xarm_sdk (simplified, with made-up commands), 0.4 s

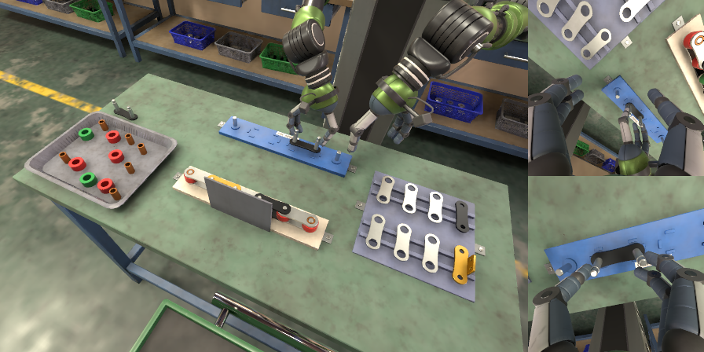R 289 -164 905, 14 -6 -99, -31 -95 1, 63, tips 0 -41 145, 12 45 147, -12 33 146. L 375 -19 1004, 0 0 -100, 57 -82 0, 92, tips 0 55 146, 12 -54 146, -12 -54 147. Base. Camera 874 -147 1439, -61 -15 -78, -26 97 2
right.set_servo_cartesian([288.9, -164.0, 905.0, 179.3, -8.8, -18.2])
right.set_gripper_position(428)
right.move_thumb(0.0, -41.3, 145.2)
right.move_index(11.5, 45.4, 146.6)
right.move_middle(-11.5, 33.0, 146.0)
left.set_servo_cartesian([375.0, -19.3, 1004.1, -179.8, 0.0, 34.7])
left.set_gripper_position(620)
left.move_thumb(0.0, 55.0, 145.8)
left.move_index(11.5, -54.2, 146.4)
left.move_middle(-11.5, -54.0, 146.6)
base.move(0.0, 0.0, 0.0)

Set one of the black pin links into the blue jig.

right.set_servo_cartesian([288.2, -164.1, 893.2, 179.5, -9.9, -19.1])
right.set_gripper_position(328)
right.move_thumb(0.0, -32.0, 144.2)
right.move_index(11.5, 31.8, 145.6)
right.move_middle(-11.5, 33.2, 146.0)
left.set_servo_cartesian([375.3, -19.4, 1004.1, -179.8, 0.0, 34.7])
left.move_thumb(0.0, 55.3, 145.7)
left.move_index(11.5, -54.0, 146.1)
left.move_middle(-11.5, -54.0, 146.1)
